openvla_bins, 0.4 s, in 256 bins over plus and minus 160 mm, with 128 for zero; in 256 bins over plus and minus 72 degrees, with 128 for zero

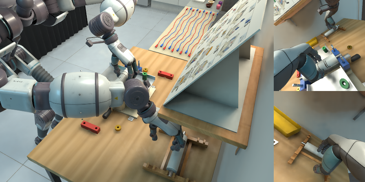R 105 189 862, -2 72 69, 91 30 -29, 56, tips 21 20 153, 34 96 155, 9 97 154. L -60 -72 1065, -2 72 69, -89 -32 31, 33, tips 21 -32 153, 34 -85 155, 9 -85 154. Base. Camera 1607, 1 -73 -68

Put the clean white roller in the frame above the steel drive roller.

161 135 117 127 127 127 121 128 128 128 128 128 128 128 128 128 128 128 128 128 128 128 39 128 128 128 128 128 128 128 128 128 128 128 128
